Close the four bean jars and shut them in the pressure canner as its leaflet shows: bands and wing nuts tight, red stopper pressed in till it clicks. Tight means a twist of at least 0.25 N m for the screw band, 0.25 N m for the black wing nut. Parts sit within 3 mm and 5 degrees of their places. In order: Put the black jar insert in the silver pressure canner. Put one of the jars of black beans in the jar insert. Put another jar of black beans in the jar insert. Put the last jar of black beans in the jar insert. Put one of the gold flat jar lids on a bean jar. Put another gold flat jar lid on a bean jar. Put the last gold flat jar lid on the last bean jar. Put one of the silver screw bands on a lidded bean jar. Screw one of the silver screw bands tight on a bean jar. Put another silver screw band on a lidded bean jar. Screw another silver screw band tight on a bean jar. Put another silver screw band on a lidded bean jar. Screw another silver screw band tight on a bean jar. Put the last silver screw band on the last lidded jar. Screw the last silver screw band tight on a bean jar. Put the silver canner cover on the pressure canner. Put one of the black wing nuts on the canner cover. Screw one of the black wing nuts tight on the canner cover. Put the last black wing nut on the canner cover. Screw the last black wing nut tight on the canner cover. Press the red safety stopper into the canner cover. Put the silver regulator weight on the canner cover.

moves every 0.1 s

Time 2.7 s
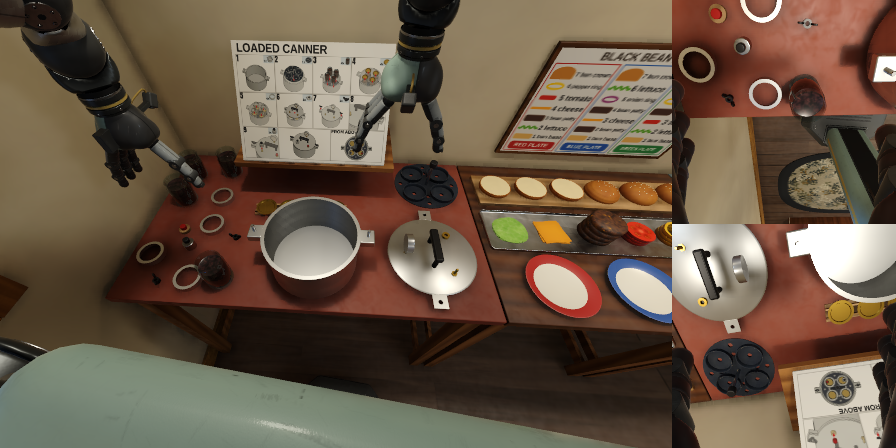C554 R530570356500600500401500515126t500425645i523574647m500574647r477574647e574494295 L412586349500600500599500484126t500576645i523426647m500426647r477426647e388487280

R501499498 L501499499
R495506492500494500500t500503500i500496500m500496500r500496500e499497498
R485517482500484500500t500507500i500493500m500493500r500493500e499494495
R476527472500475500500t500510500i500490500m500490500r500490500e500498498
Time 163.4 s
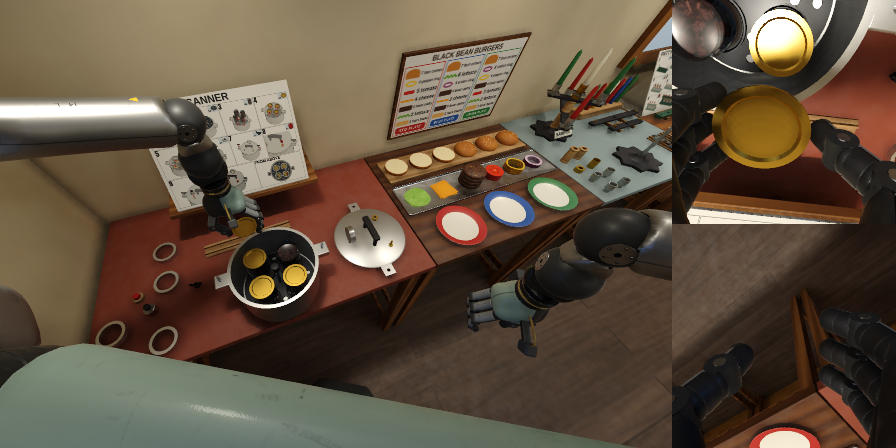C554 R585641294500600501402500521046t500470645i523532647m500532647r477533647e640537257 L437633353501600501407502465064t500527645i523453647m500445647r477454647e384533308

L542470506500540500500e532478521
L542487508500539500500
L540506508500537500500
L529531505499528500500
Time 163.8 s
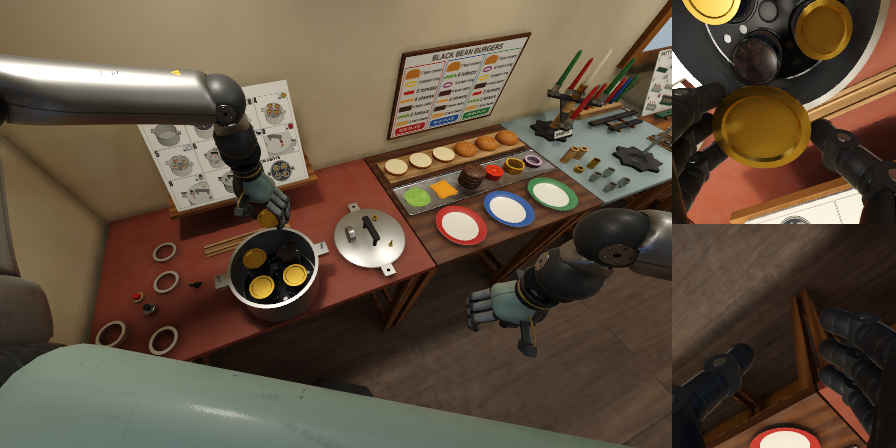C554 R585641294500600501402499521046t500470645i523532647m500532647r477533647e640537257 L456627356501600500403501523064t500527645i523453647m500445647r477454647e398527318

L518548503500518499500
L508548501500509499500
L502537499e511519508
L499519499
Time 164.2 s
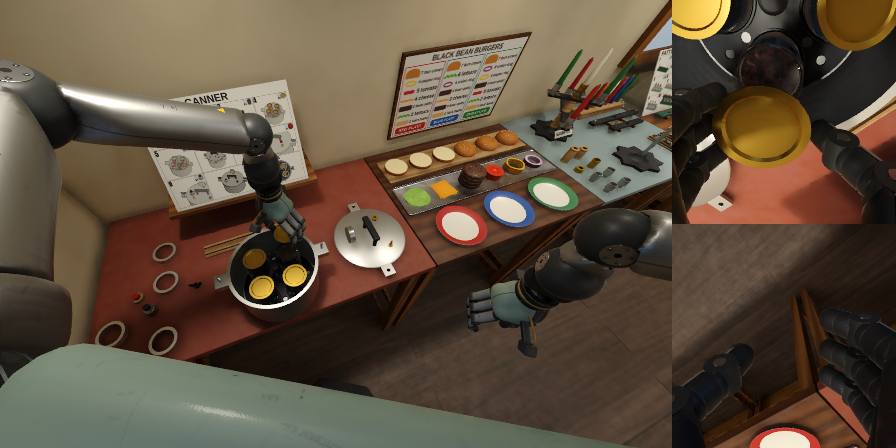C554 R585641294500600501402499521046t500470645i523532647m500532647r477533647e640537256 L461646357501600499408502540064t500527645i523453647m500445647r477454647e406536323

L499506498
hold
hold
hold
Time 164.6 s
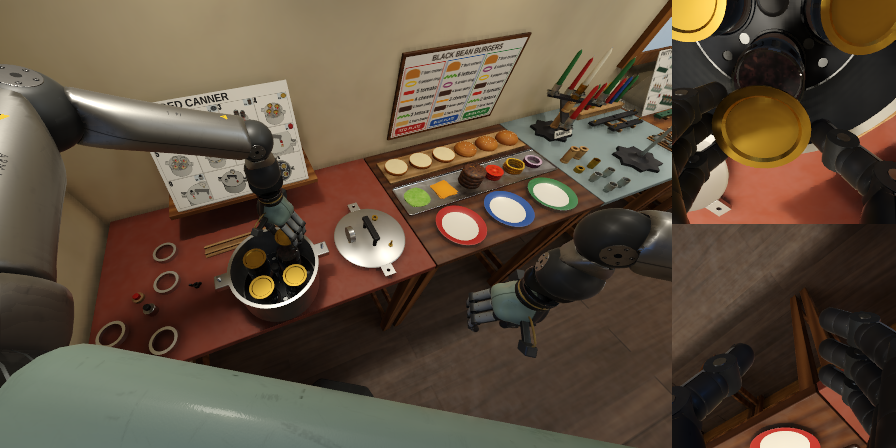C554 R585641294500600501402499521046t500470645i523532647m500532647r477533647e640537256 L461647357501600499408502540064t500527645i523453647m500445647r477454647e406537324

L497509494
L495520488
L496525489
L498523495
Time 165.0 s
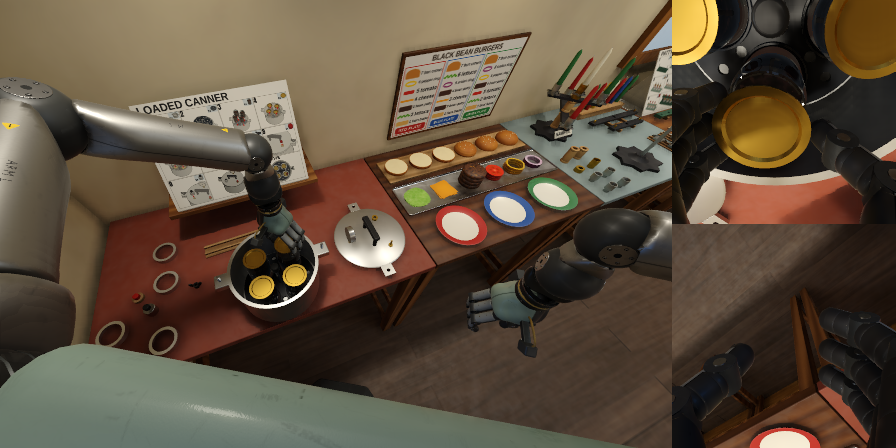C554 R585641294500600501402499521046t500470645i523532647m500532647r477533647e640537256 L460655354501600499408502540064t500527645i523453647m500445647r477454647e405542324

L499514498
hold
Li500501500
Li500502500
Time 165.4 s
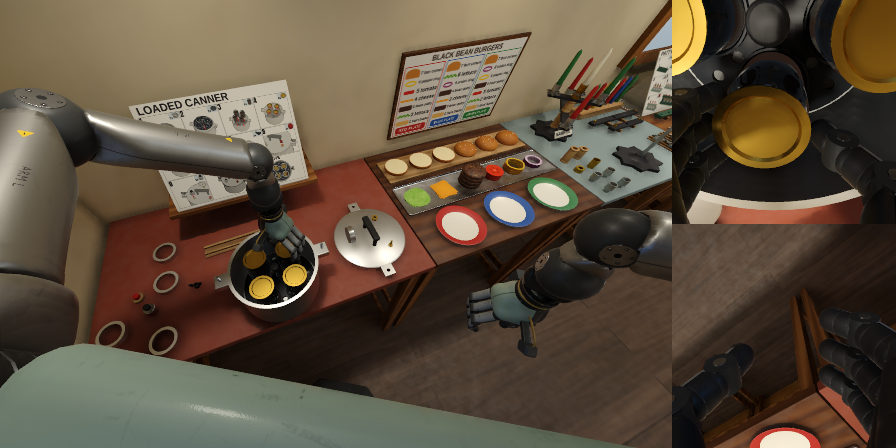C554 R585641294500600501402499521046t500470645i523532647m500532647r477533647e640537256 L460659354501600499408502540064t500527645i523453647m500445647r477454647e406544324

Lt500505500i500495500m500496500r500494500
Li500490500
Lt500504500i500489499m500496500
Li500496500
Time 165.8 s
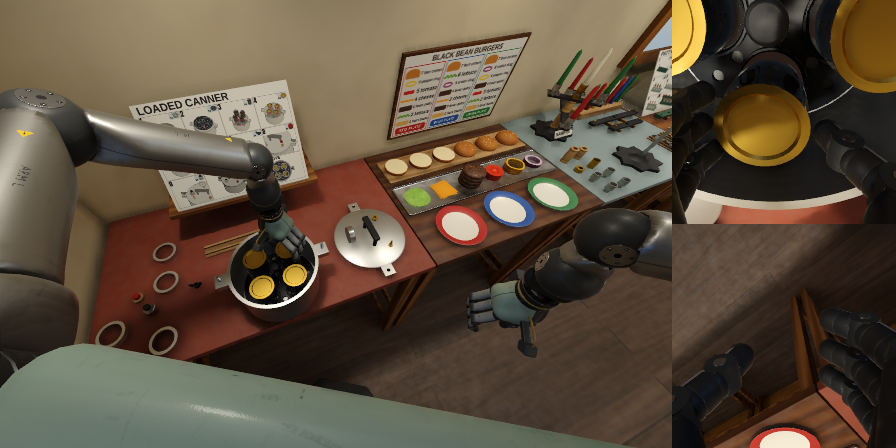C554 R585641294500600501402499521046t500470645i523532647m500532647r477533647e640537256 L460658354501600499408502540071t500531645i523445647m500442647r477448647e406544324

Li500501500
Li500503500
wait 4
L496482499t500516500i500508500m500514500r500507500
L489467499t500520500i500504500m500510500r500503500e488479493
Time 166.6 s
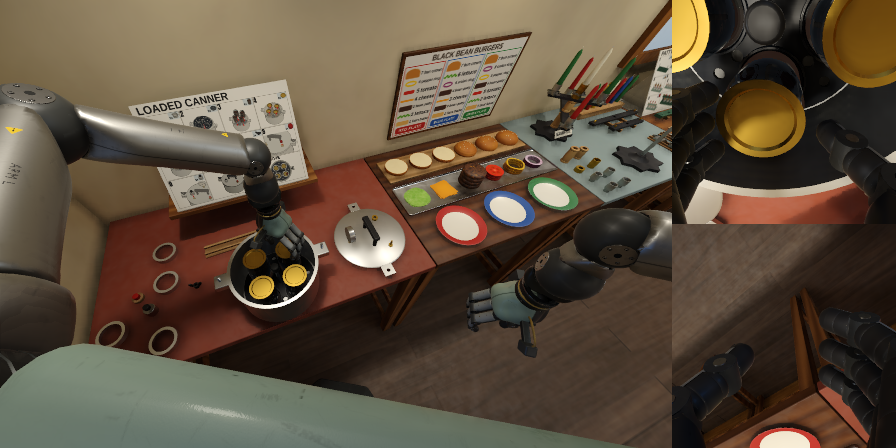C554 R585641294500600501402499521046t500470645i523532647m500532647r477533647e640537256 L459653354502600499408502540071t500536645i523450646m500447647r477450647e404542323

L470470501t500520500i500501500m500506500r500501500e476481486
L449483501500499500500e464490478
L439493501500496500500e459503473
L437498500500494500500e461509471
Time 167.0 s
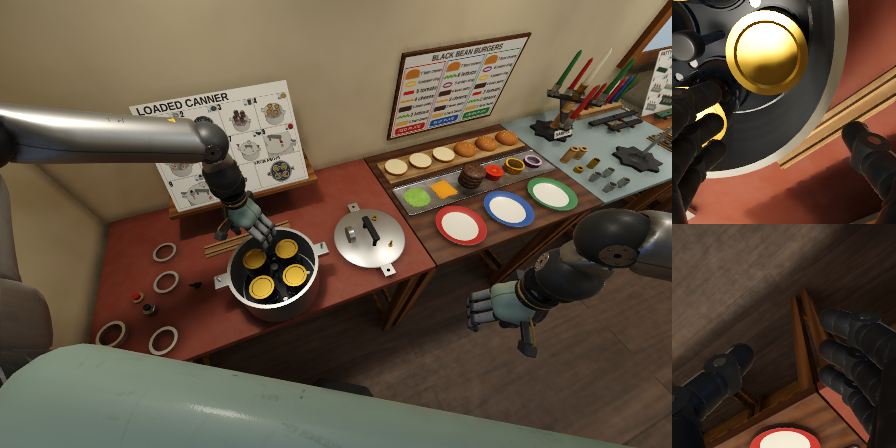C554 R585641294499600501402499521046t500470645i523532647m500532647r477533647e640537257 L437647355502600500407502536084t500551645i523450646m500450647r477450647e390538314

L436501500500492500500e466506471
L438503499500491500500e471507472
L439504498500490500500e474513472
L439505498500490500500
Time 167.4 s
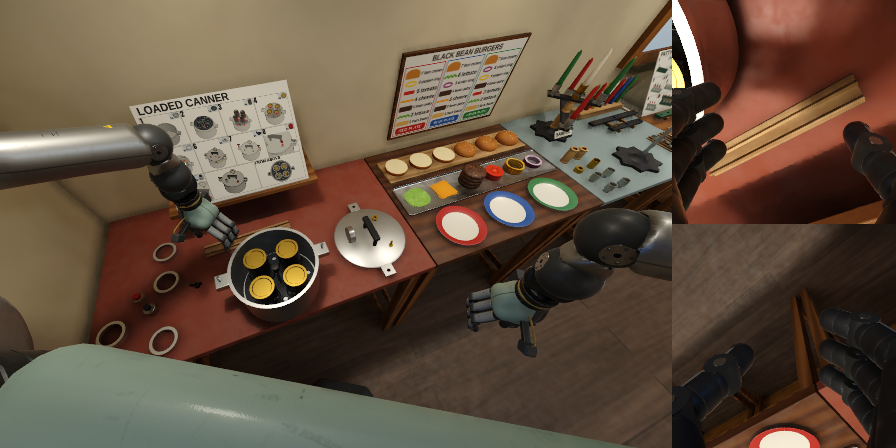C554 R585641294500600501402499521046t500470645i523532647m500532647r477533647e640537257 L409649355502600500403502522085t500552645i523450646m500450647r477450647e375542300

L438506498500489500500
L439506499500489501500
L439507498500488501500
L439508498500487500500
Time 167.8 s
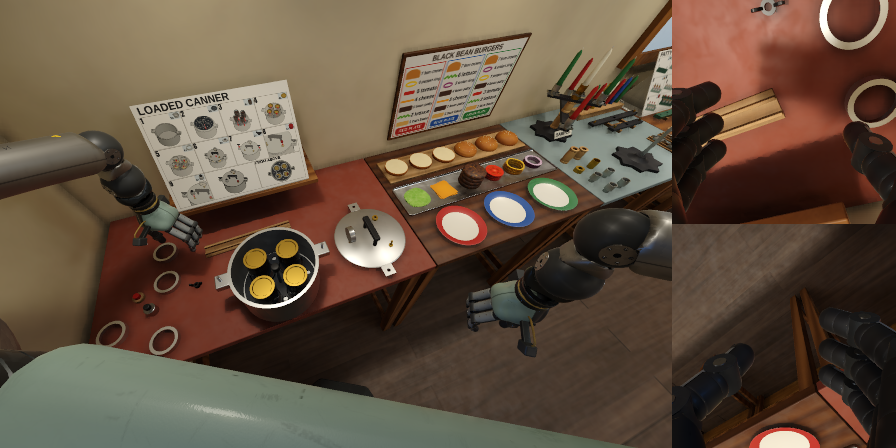C554 R585641294500600501402500521046t500470645i523532647m500532647r477533647e641537257 L382652354502600500400503505085t500552645i523450646m500450647r477450647e368545291

L440509499500485500500
L442512499501484500500
L451519503501485501500
L461526509500486501500
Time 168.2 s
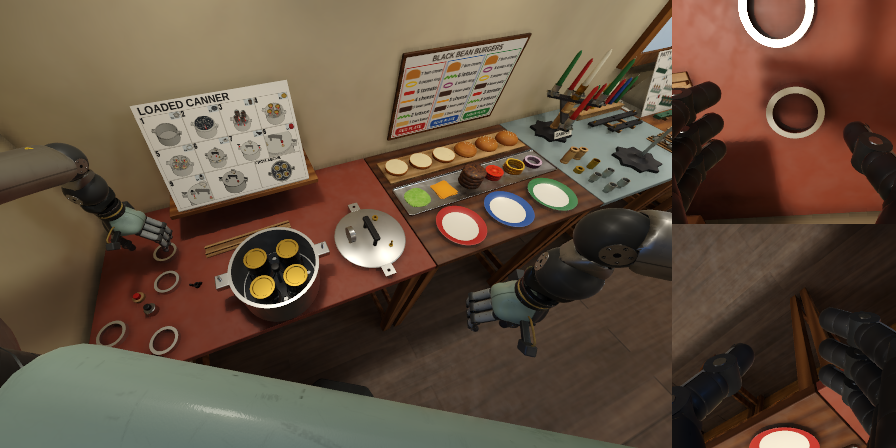C554 R585641294500600501402500521046t500470645i523532647m500532647r477533647e641537257 L359660356503600501402503482085t500552645i523450646m500450647r477450647e368549290

L477530515500490501500
L492531518501494501500
L502529518501497501500
L506523515
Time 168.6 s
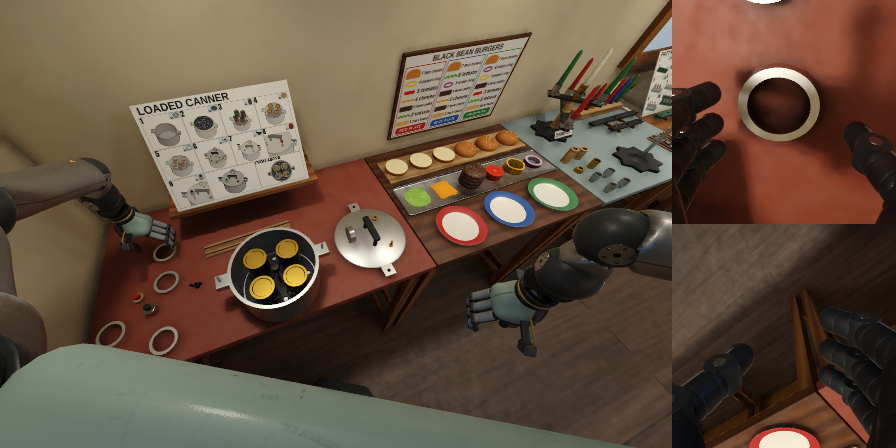C554 R585641294500600500402500521046t500470645i523532647m500532647r477533647e641537256 L354672362503600501404503474085t500552645i523450646m500450647r477450647e378559302

L505512508501499500500
hold
hold
hold
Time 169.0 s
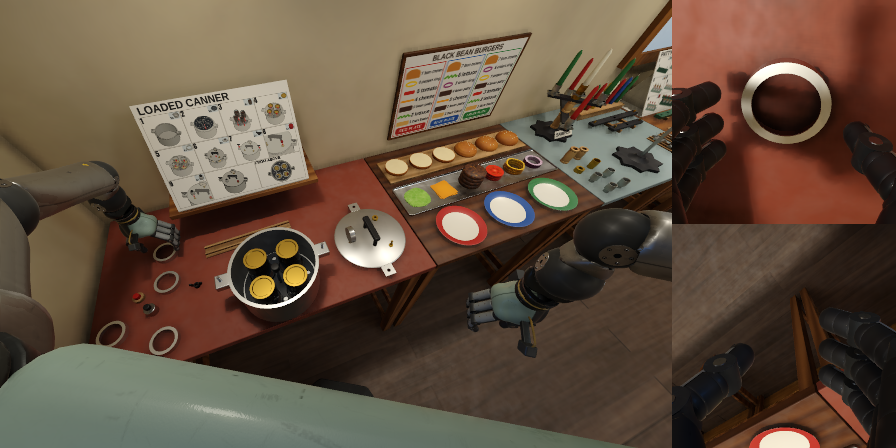C554 R585641294500600501402500521046t500470645i523532647m500532647r477533647e641537257 L355675365503600501404503473085t500552645i523450646m500450647r477450647e382562305

hold
hold
L502499499
hold
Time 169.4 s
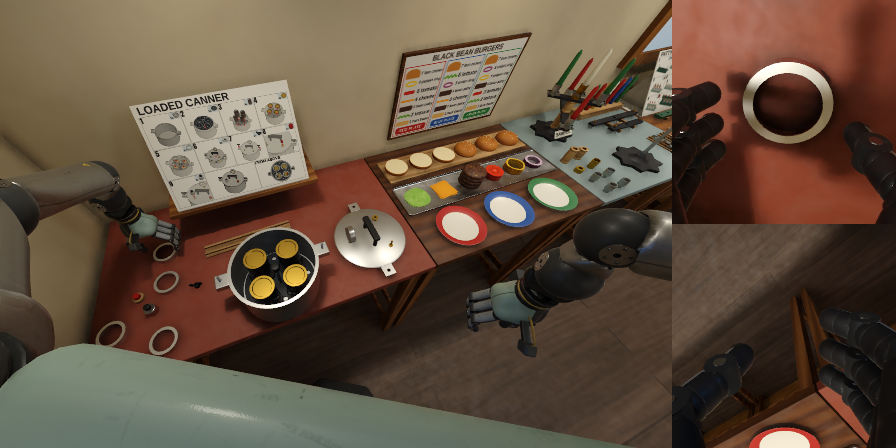C554 R585641294500600501402500521046t500470645i523532647m500532647r477533647e640537256 L356675365503600501404503473085t500552645i523450646m500450647r477450647e381562305

hold
L501498499
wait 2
L501506496t500497500i500503500m500503500r500502500
L500513494t500495500i500502500m500501500
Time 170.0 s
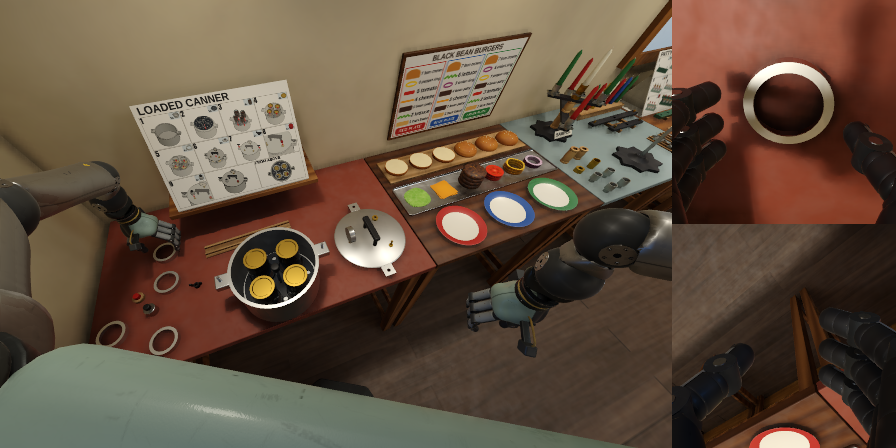C554 R585641294500600501402500521046t500470645i523532647m500532647r477533647e640537257 L356676364503600501404503473084t500552645i523450646m500450647r477450647e382563305

L500515496t500497500r500501500
L500513498t500499500
L501507499t500497500i500503500m500502500r500502500
Lt500492500i500505500m500505500r500505500
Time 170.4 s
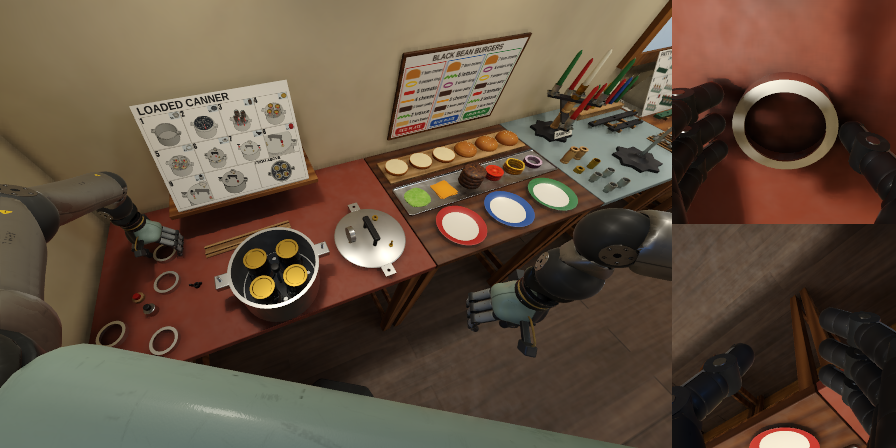C554 R585641294500600501402500521046t500470645i523532647m500532647r477533647e641537256 L356682364503600501404503473080t500549645i523452646m500451647r477451647e384567306

Lt500491499i500506500m500506500r500506500
Lt500502500i500499500m500500499r500501500
Lm500498500r500498500
Lt500507500
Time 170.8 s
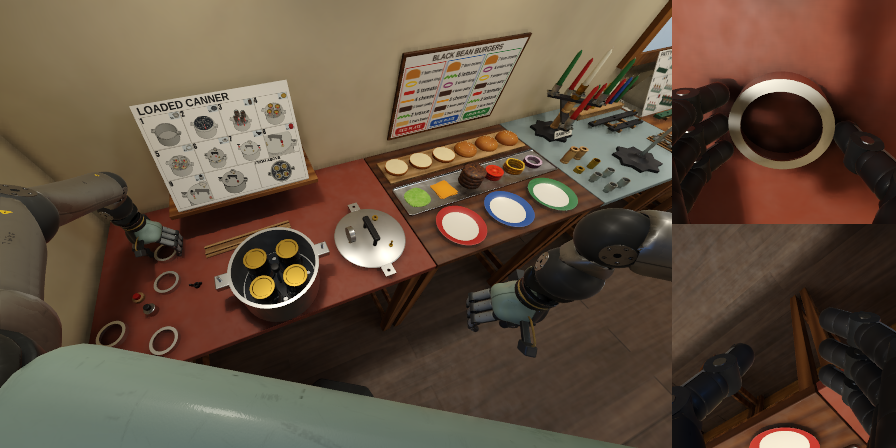C554 R585641294500600501402500521046t500470645i523532647m500532647r477533647e640537257 L356682364503600501404503473075t500546645i523454647m500454646r477455647e384567306

L500499498t500504500
Lt500501500
L500498498r500499500
hold
